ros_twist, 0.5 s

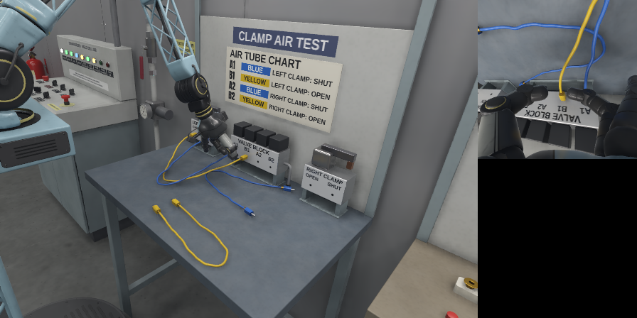R 666 -162 105, 40 -24 -88, 25 96 -15, 31, tips 0 -28 158, 30 124 157, 0 26 160, -30 125 157. Camera -48 -886 577, 66 62 -43, 70 -71 5

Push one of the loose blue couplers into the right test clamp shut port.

twist: {linear: {x: -0.085, y: -0.132, z: -0.003}, angular: {x: 0.11, y: -0.08, z: -0.65}}
gripper: {position: 0.031}
thumb: {thumb_x: 0.000, thumb_y: 0.000, thumb_z: 0.000}
index: {index_x: 0.000, index_y: 0.000, index_z: 0.000}
middle: {middle_x: 0.000, middle_y: 0.000, middle_z: 0.000}
ring: {ring_x: 0.000, ring_y: 0.000, ring_z: 0.000}
